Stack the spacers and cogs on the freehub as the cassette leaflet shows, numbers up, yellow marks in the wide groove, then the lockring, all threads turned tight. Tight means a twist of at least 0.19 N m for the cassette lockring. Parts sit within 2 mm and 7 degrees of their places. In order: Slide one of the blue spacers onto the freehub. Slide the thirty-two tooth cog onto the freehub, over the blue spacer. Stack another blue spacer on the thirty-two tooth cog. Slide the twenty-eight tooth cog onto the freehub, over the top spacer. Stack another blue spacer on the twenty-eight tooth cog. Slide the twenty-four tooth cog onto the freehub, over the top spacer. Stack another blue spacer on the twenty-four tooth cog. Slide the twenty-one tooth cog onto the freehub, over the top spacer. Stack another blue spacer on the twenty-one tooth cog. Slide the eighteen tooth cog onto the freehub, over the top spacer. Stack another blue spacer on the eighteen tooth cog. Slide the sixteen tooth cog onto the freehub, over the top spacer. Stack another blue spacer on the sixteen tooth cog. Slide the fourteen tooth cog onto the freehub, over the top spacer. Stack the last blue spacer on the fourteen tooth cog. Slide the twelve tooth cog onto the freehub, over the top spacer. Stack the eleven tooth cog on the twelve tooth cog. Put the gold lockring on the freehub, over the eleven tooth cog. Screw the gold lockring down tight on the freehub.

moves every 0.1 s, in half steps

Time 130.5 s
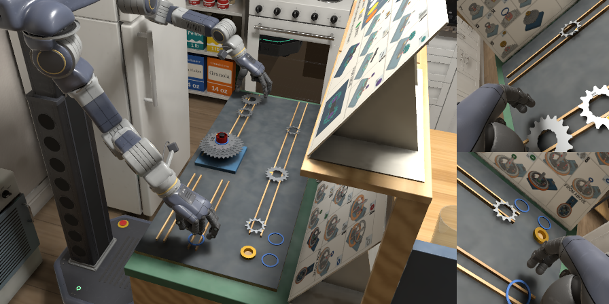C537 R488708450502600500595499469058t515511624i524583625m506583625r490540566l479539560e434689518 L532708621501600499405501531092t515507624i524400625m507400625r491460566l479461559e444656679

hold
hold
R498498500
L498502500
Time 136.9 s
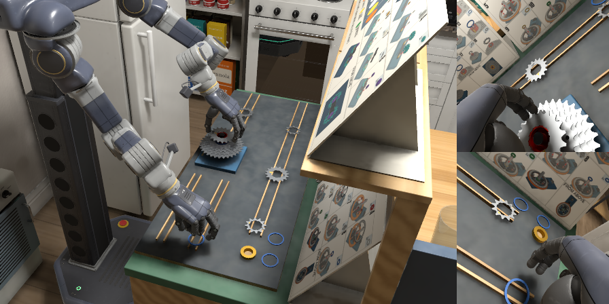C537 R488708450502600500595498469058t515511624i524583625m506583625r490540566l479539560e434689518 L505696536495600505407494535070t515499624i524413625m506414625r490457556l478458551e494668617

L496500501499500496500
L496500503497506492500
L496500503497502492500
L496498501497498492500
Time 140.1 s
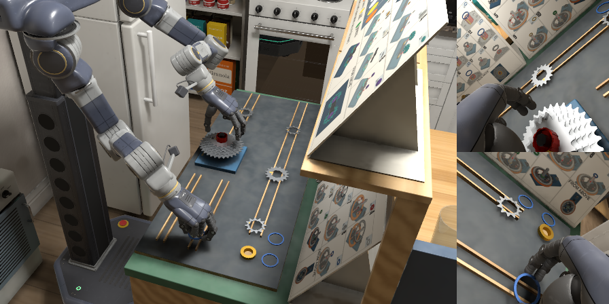C537 R489710453501600500595499468036t515521624i524571625m506570625r490540561l479540556e430691520 L506693536503600502406502535084t515503624i524404626m506404625r490459564l478461559e494668618

R512470578r500500497l500500498 L541482497e512484502
R515470591 L565502496498498500500r500501501e509488511
R516472595r500501497l500500498 L583514495r500501501e506490513
R518474597 L592520494498498502500e505490507
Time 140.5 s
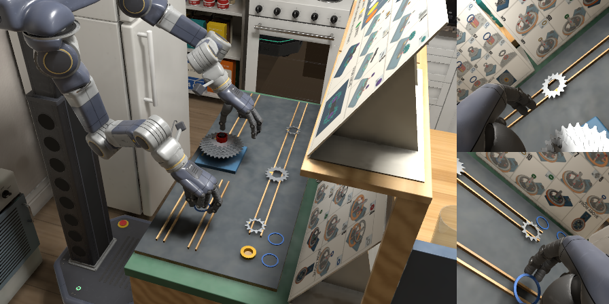C537 R492704472501600499595498468036t515520624i524571626m506570625r490540558l479540553e420693524 L519692535503600502406502534084t515503624i524404626m506403625r490460566l479461560e497665619

R518472597 L594522492498496502500e508490501
R516472595r499501499l500501498 L594524492e509488495
R516472595 L590524491498498498500e509488491
R516470595 L586520493496498498500e510486487
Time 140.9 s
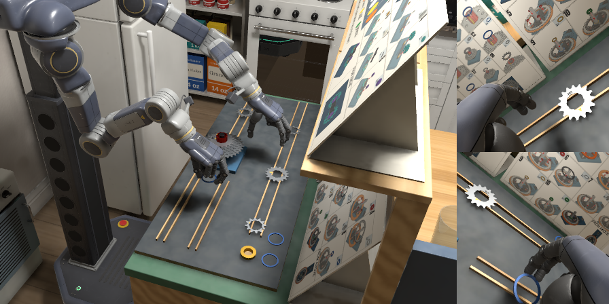C537 R496698493502600499595498468036t515520624i524571626m506570625r490541557l478541551e416694527 L540698533501600501405501532084t515503624i524404625m506403625r490460566l479461560e499662618

R516472597r500502499 L565518494498498500500
R518472597 L545510498
R516476597 L520504499
R516482597e513486538 L504500499498500498500
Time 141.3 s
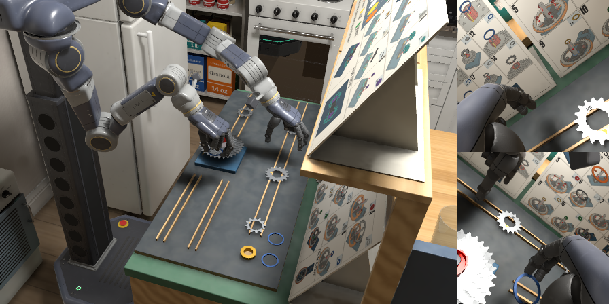C537 R500692514501600500595499468036t515520624i524571626m506570625r490543556l478541551e417692532 L551700532501600500405501531084t515503624i524404626m506403625r490460566l479461560e500660615

R516496595
R515506591
R511510570
R508510545
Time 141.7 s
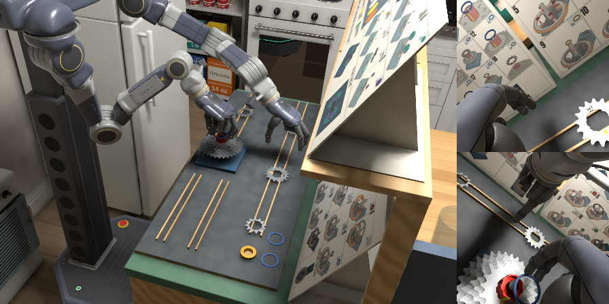C537 R504692534501600500595499468036t515520624i524571626m506570625r490543556l478541551e417690538 L551700533502600500405502531084t515503624i524404626m506403625r490460566l479461560e500660615

R503508521
R499502506
hold
hold
hold
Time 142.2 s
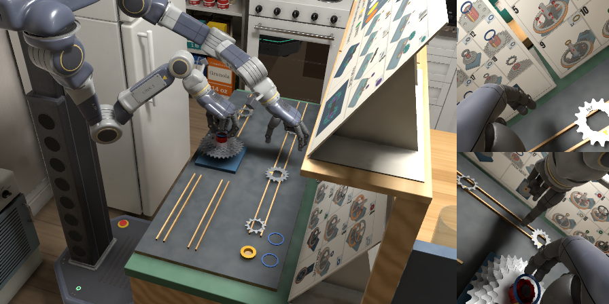C537 R504693536501600500595499468036t515520624i524571626m506570625r490543556l478541551e417690538 L551700532502600500405502531084t515503624i524404626m506403625r490460566l479461560e500660615

R501504496503500510500
R503508494506500517500
R502508496505500511500
R498506498501500504500
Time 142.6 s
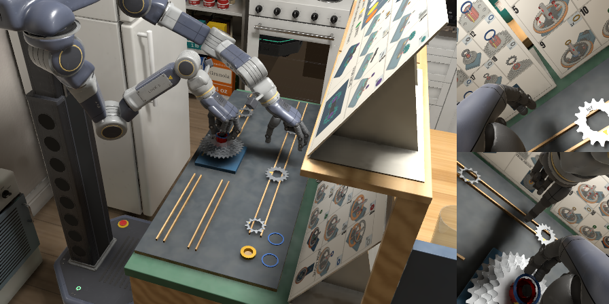C537 R505695536493600503595507468036t515520624i524571626m506570625r490543556l478541551e421688541 L551701532502600500405502531084t515503624i524404626m506403625r490460566l479461560e500660615

R496504499
R494500499
R494500499
R496500501
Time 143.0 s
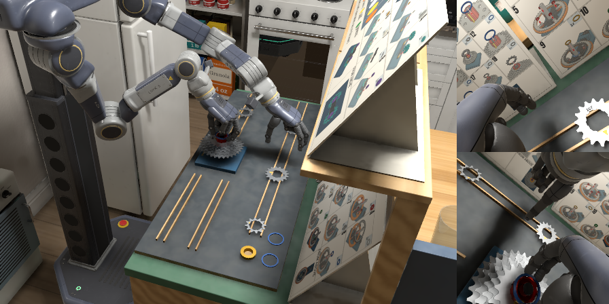C537 R504696536493600503595508468035t515521624i524571626m506570625r490543556l478541551e421689540 L551700532502600500405502531084t515503624i524404626m506403625r490460566l479461560e500660615

R496500501499500496500
R494500501497500492500
R494498499497500492500
R496500499497500492500
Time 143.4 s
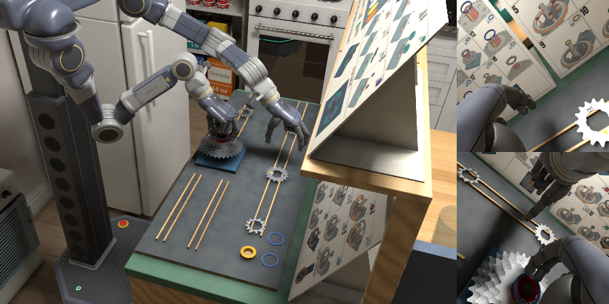C537 R504696536497600501595503468035t515521624i524571626m506571625r490543556l478541551e418690538 L551701532502600500405502531084t515503624i524404626m506403625r490460566l479461560e500660615

R498500500499500494500
R498500500499500496500
R498500500
hold
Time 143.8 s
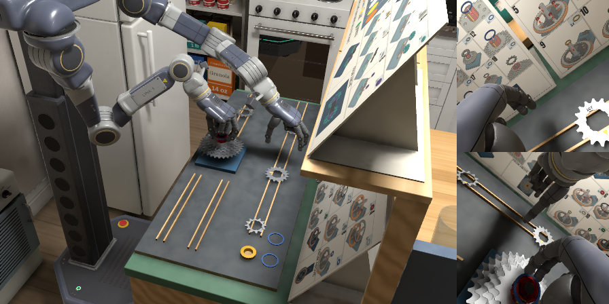C537 R504696536501600500595499468036t515521624i524571626m506571625r490543556l478541551e416691537 L551700532502600500405502531084t515503624i524404626m506403625r490460566l479461560e500660615

hold
R498506500
R498512500t501509498i500495499m500496499
Rt500503500i500498500m500499500
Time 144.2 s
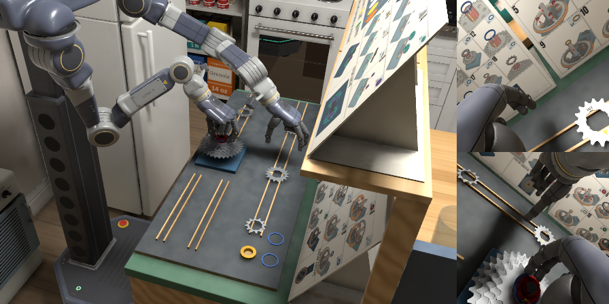C537 R504698536501600500595499468036t515520624i524571626m506571625r490543556l478541551e416691536 L551700532502600500405502531084t515503624i524404626m506403625r490460566l479461560e500660615

Rt500499500i500501500m500501500
Rt500498500i500503500m500502500
Rt500497500i500504500m500503500
Rt500496500i500504500m500504500
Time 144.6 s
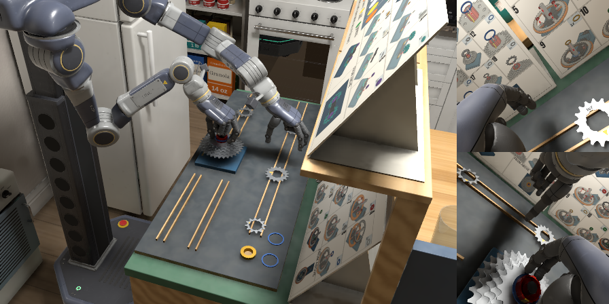C537 R504698536501600500595499468042t515518625i524575626m506573626r490543556l478541551e415691536 L551700532502600500405502531084t515503624i524404626m506403625r490460566l479461560e500660615

Rt500498500i500504500m500504500r500498504l500500503
Ri500502500r500499504l500499503
Rr500498507l501498506
Rl500499504
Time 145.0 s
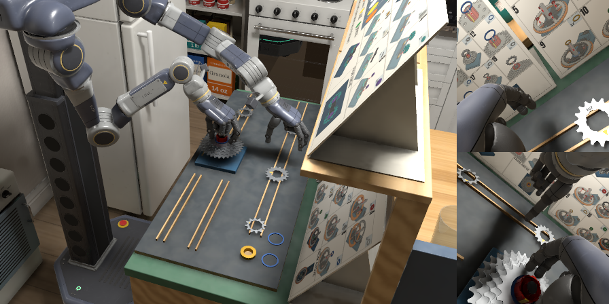C537 R504698536501600500595499468046t515516625i524577626m506577626r490541561l479540555e415691536 L551700532502600500405502531084t515503624i524404626m506403625r490460566l479461560e500660615

R496496499r500500504l500500503
R496480498r500500502l500500502
R497466494r500500502
R496470471500506500500l500500502
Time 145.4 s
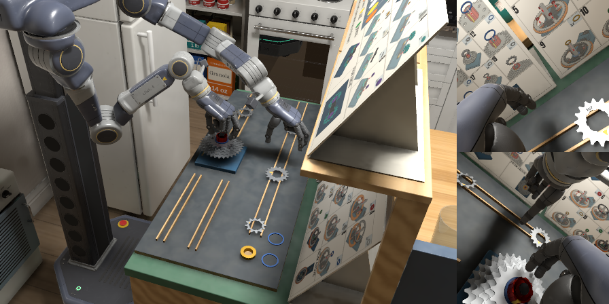C537 R504693535501600500595499468046t515516625i524577626m506577626r490541565l478539558e417691538 L551700532502600500405502531084t515503624i524404626m506403625r490460566l479461560e500660615

R491482444500514500500r500500502l500500501e511496507
R486494418500520500500
R484502403500524500500l501499501
R483506393500528500500
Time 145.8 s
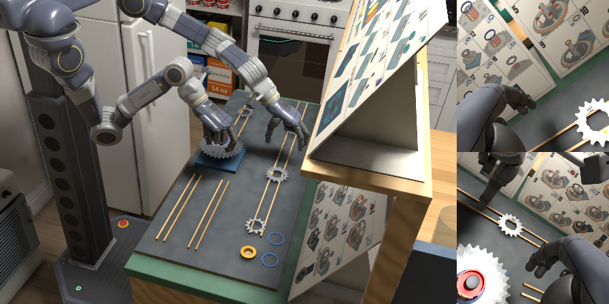C537 R502692516501600500588500453046t515516625i524577626m506577626r490541566l479539559e419691536 L551700532502600500405502531084t515503624i524404626m506403625r490460566l479461560e500660615

R485506393500528500500
R485506395500526500500
R489506396500528500500
R503508398500532500500e544484506
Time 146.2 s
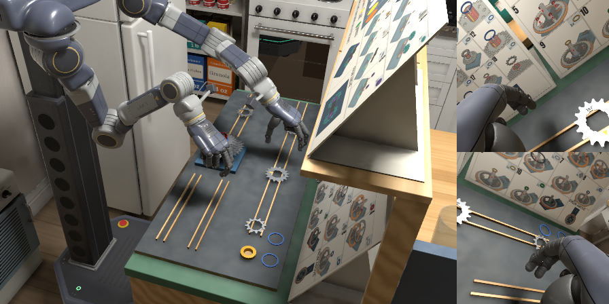C537 R500694492500600501576500435046t515516625i524577626m506577626r490541566l479539560e422691533 L551700532502600500405502531084t515503624i524404626m506403625r490460566l479461560e500660615

R521510402500534502500
R539512414498534502500
R554512426498536500500 L496500498
R563512431498538498500 L492506485
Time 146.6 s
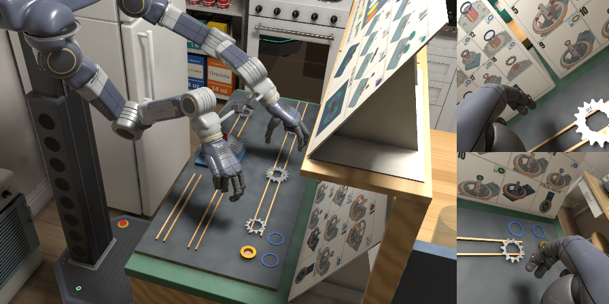C537 R510697474499600501555502417046t515516625i524577626m506577626r490541566l479539560e437684534 L551701532502600500405502531084t515503624i524404626m506403625r490460566l479461560e500660615

R565512434498538498500 L486514466
R563512435498536500500 L477522443
R560510437498534500500 L473528428
R549508450496528498500 L476524436e497492443
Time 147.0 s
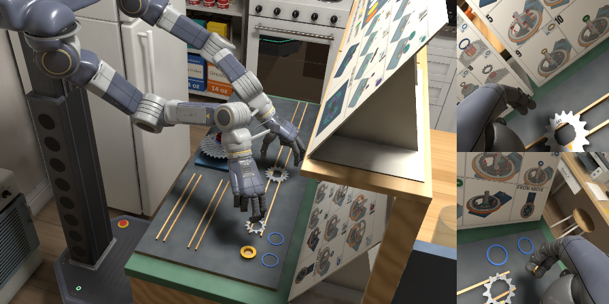C537 R524700459499600501531502405046t515516625i524577626m506577626r490541566l479539560e454674529 L547706519501600500405501531084t515503624i524404626m506403625r490460566l479461560e499661605

R532504468496518498500 L481516457e499490460
R516500486498508498500 L488506480
hold
hold
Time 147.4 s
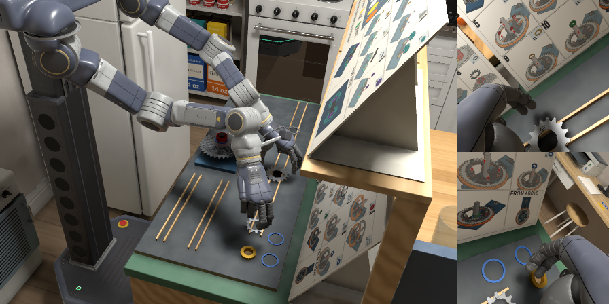C537 R527700456500600501526501403046t515516625i524577626m506577626r490541566l479539560e458671526 L545708514502600500405502531084t515503624i524404626m506403625r490460566l479461560e499660600

hold
hold
hold
R498500502
R498500504
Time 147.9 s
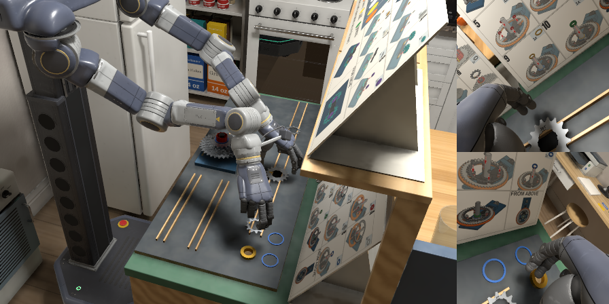C537 R527701456500600500526500403046t515516625i524577626m506577626r490541566l479539560e458671526 L545708515502600500405502531084t515503624i524404626m506403625r490460566l479461560e499660600

R498498504500502500500
hold
R498498502500500500500 L498498500
hold
Ri499501500
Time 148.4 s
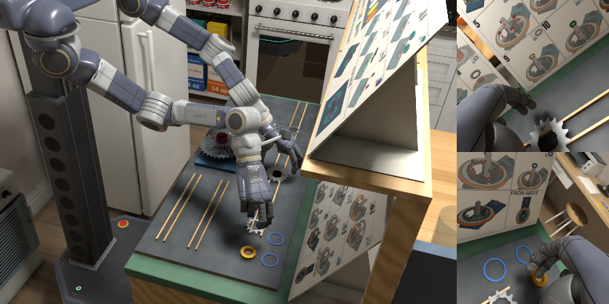C537 R527701457500600500525500403046t515516625i524577626m506577626r490541566l479539560e458671526 L545708514502600500405502531084t515503624i524404626m506403625r490460566l479461560e499660600

R498498500t500494501i498508501m499490495
Rt500483501i495519501m499477480
Rt501476499i495521499m500469462
Rt501478498i494520497m501477458
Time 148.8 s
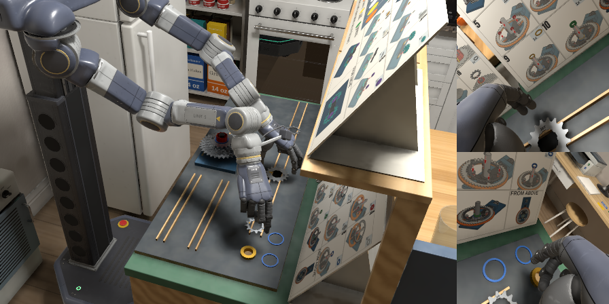C537 R527700456500600500525500403060t515498625i519597626m505549597r490541566l479539560e458671526 L545708514502600500405502531084t515503624i524404626m506403625r490460566l479461560e499660600

Ri495511497m501490469
Ri497506498m501497488
Rm500500495
Rm500500498
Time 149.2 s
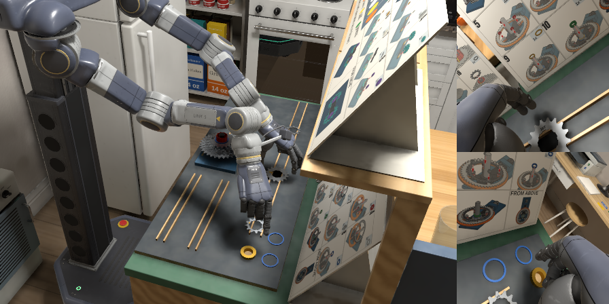C537 R527700456500600500525500403070t516488623i515603625m506543576r490541566l479539560e458671526 L545708514502600500405502531084t515503624i524404626m506403625r490460566l479461560e499660600

R504506501t500512501i500494501 L498506502
R515516496t500516500i500488500m500500499 L498518502
R528530489t500515498 L498526502500500502500t500497500i500501500m500501500
R540546485t500510493i500494499 L498526500t500493501i500503500m500503500r500500499l500500499
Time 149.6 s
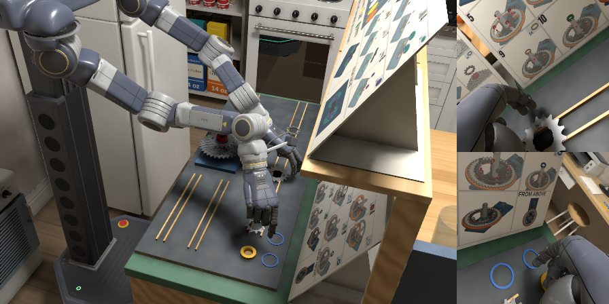C537 R532706455500600500525500403048t516504623i515590625m506543575r490541566l479539560e459669524 L545712515501600500405501531083t515502624i524404626m506404625r490460566l479461560e498661600

R542548485t500511486i500493489 L498520500t500498500i500501500m500501500r501500500l500499500
R532538490t501510489i500489488 L498512500t500494501i500503501m500503500r500500499l500500499
R517522494t500505501i500493497m500500498r500500498l500501499 L498506502t500500499i500501500m500501500r500500501l500500501
Rt500499500i500499494m500500499r500499500l500501500 Lt500495500i500503500m500503500r500500499l500500499
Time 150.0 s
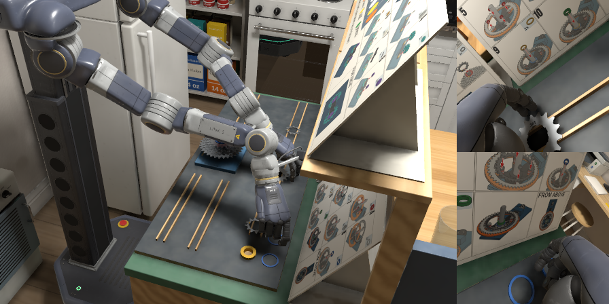C537 R538713452500600501525501403033t516515615i515581618m506544574r490541566l479539559e462667518 L545715514501600500405501531075t515497625i524407626m506406625r490460566l479461559e497662600

Rt499501494i500499492m500500501 Lt500492500i499505500m500505500r500500497l500500497
Rt499499493i500499492m500500501 Lt500497500i500502500m500504500r500500501l500500501
Rt500501494i501499494l500499500 Lt500497500i500503500m500505500r500500501l500500501
Rt499501501i500498500m500500499r500500499 Lt500498500i500503500m500505500
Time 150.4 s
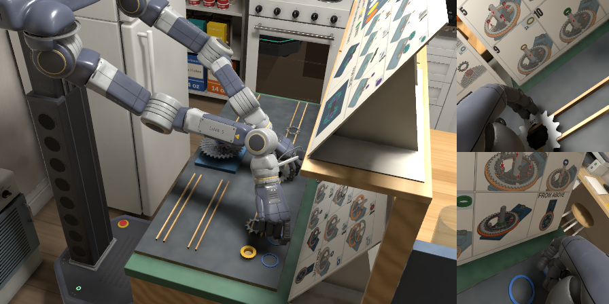C537 R538713453500600500525500403032t516515608i516579608m506544574r490540566l479539560e462667518 L545715514501600500405501531066t515492625i524412626m506412625r490460566l478461559e497662600

Rt500501498i500499498m500500499r500501500 Lm500505500
Rm501500500 Lt500502500i500503500m500499500
R498498502t501500498m500500501 Li500503500m500499500
Lt500500499i500498500m500501500
Lt500495500i500500499m500504500r500500499
Lt500490500i500502500m500506499r500500497l501500497
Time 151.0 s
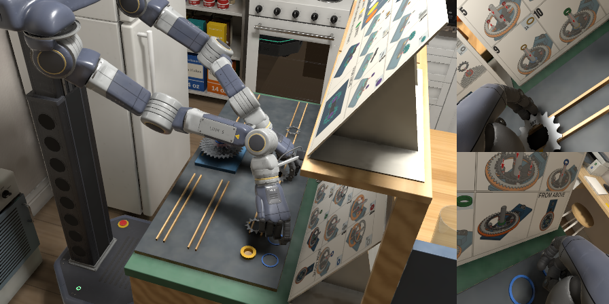C537 R538713453500600500525500403031t516516607i516578607m506543575r490541566l479539560e462667518 L545715514501600500405501531066t515493624i524412626m506413626r490460566l478461559e497662600

Lt500488500i500505500m500506499
L498496502m500506499r500500497
L498486502t501488499i499506500m500508499r500500497l501500498
L494472503l501500498
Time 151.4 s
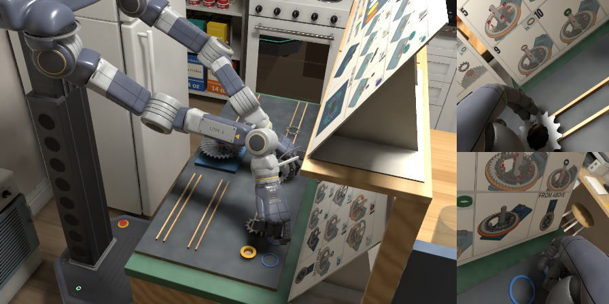C537 R538713453500600500525500403031t516516607i516578607m506543575r490541566l479539560e462667518 L545714515501600500405501531063t515491625i524414626m506414625r490460562l479461556e498662600

L476456513500498500500r500500497l500500498
L457444525r500500497l500500498
L441438533500498500500e508498531
L435436536i500505500m500507499r499499498l500499498e508496529
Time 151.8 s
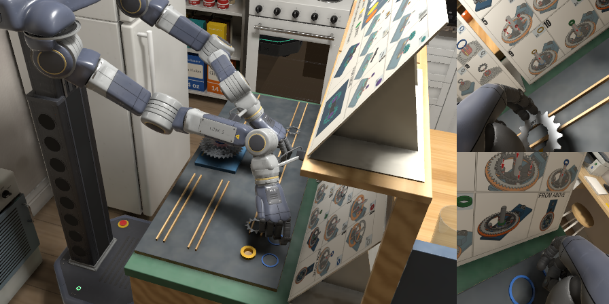C537 R538713453500600500525500403031t516516607i516578607m506543575r490541566l479539560e462667518 L537703519501600499405501530062t515491624i523414626m506414625r491460559l479461554e499662605

L433436538502498500500e505496525
L431440538502496500500e502498518
L424450539t500489499r500499499l500499499e500502516
L420464542e496508518
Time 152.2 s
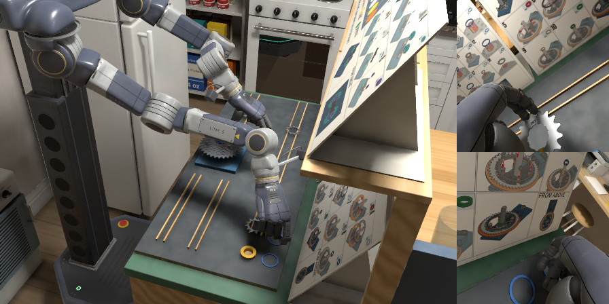C537 R538713453500600500525500403031t516516607i516578607m506543575r490541566l479539560e462667518 L524691526502600499404502528062t515491624i524414626m506414625r490459558l479460552e499662610

L420492544502496502500e488520519
L426520541r500499499l500499499e479530522
L444528531500498500500e479528520
L461522519
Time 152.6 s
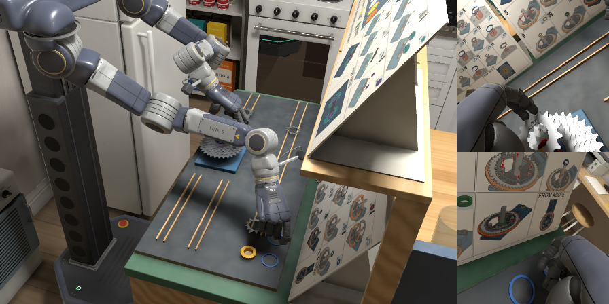C537 R538713453500600500525500403031t516516607i516578607m506543575r490541566l479539560e462667518 L507692535501600499404502526062t515491624i524414626m506414625r490458556l478458551e495667615

L481512510
L494504503
hold
hold
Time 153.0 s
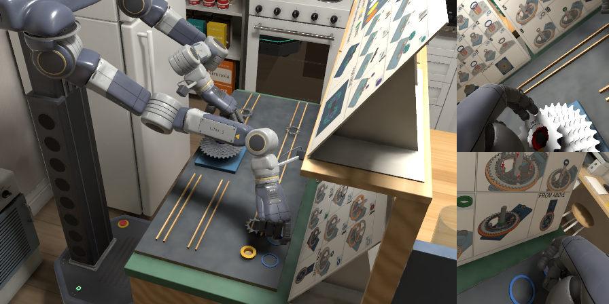C537 R538713453500600500525500403031t516516607i516578607m506543575r490541566l479539560e462667518 L504694536501600499404501526062t515491624i524414626m506414625r490458556l478458551e494669616

L500504500503498510500
L502510500502496518500
L500508500500498514500
L498506502
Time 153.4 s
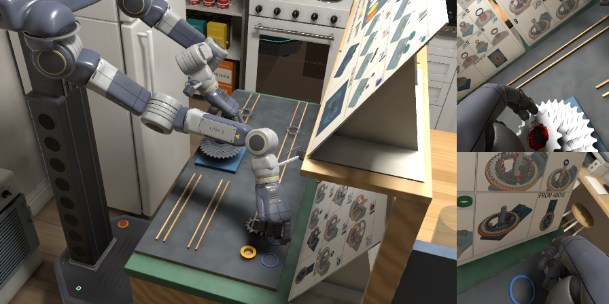C537 R538713453500600500525500403031t516516607i516578607m506543575r490541566l479539560e462667518 L504695536492600500403492525062t515491624i524414626m506414625r490458556l478458551e493670616

hold
L496500501
L494500501500498500500
L494500501500496498500
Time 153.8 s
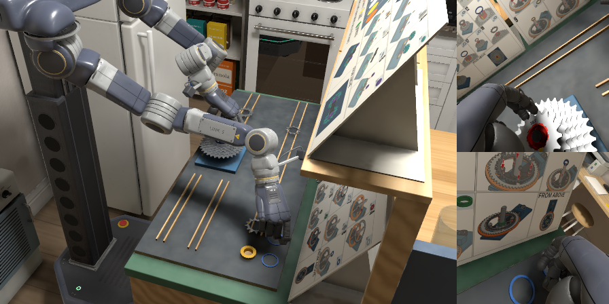C537 R538713453500600500525500403031t516516607i516578607m506543575r490541566l479539560e462667518 L504696537492600500403492524062t515491624i524414626m506414625r490458556l478458551e493670616

L496500501499502496500
L496500501497506492500
L494500501497502492500
L496500501499496492500
